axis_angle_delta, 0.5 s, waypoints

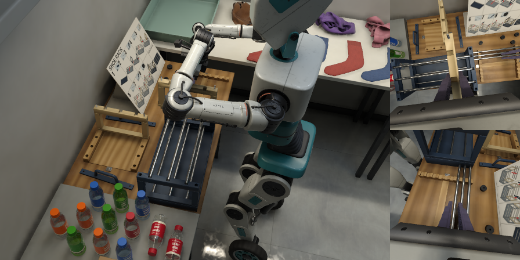R 501 -226 802, -8 52 -85, 99 15 0, 18. L 400 88 1052, 20 4 -98, 18 -98 0, 24. Base. Camera -28 1222 2174, 21 -63 -75, -93 -37 4

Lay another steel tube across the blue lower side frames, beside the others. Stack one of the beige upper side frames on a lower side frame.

right position: 0.1 -0.7 -2.5; rotation: -0.97 -0.20 -0.10 0.4
left position: 0.0 0.0 0.1; rotation: -0.10 0.20 0.97 0.5; gripper: 0.0
base: 0.0 0.0 0.0
